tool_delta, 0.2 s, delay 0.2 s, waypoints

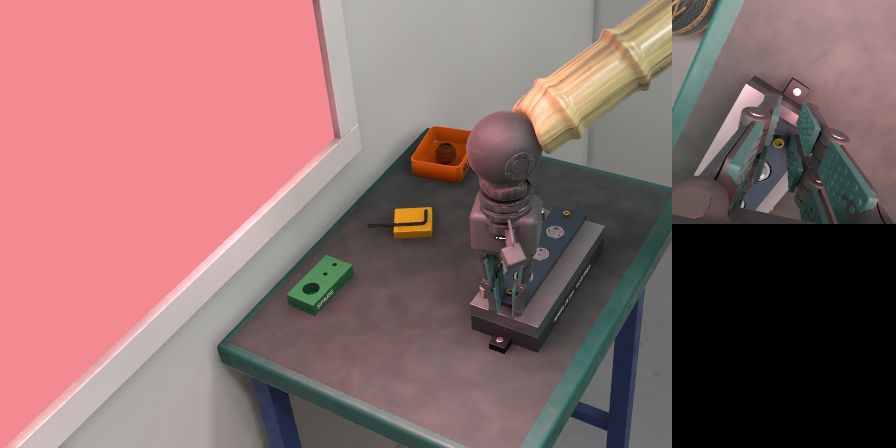R 114 858 890, 0 100 0, -95 0 31, 18. Camera 1746, -8 62 78, 99 13 0

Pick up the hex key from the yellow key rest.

R497504484500499489500
